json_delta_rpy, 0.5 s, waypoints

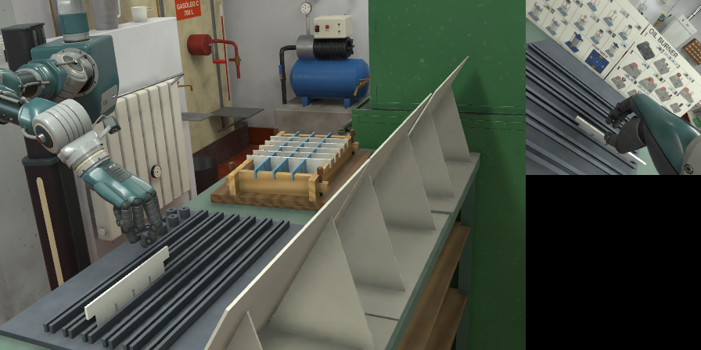R 394 -719 120, 1 1 -100, 95 -31 1, 12, tips 15 33 124, 24 60 126, 6 60 125, -10 40 66, -22 39 59. Base. Camera 719 -1637 551, -11 94 -34, 99 9 -7

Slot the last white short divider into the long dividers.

{"arm": {"position": {"x": -6.0, "y": -15.9, "z": -24.2}, "rotation": {"roll": -0.4, "pitch": 0.1, "yaw": -3.0}, "grip": 0.12, "thumb": {"thumb_x": 0.0, "thumb_y": -0.1, "thumb_z": 0.0}, "middle": {"middle_x": 0.0, "middle_y": 0.4, "middle_z": 0.0}, "ring": {"ring_x": 0.0, "ring_y": 0.2, "ring_z": -0.3}, "little": {"little_x": 0.2, "little_y": 0.0, "little_z": 0.1}}}
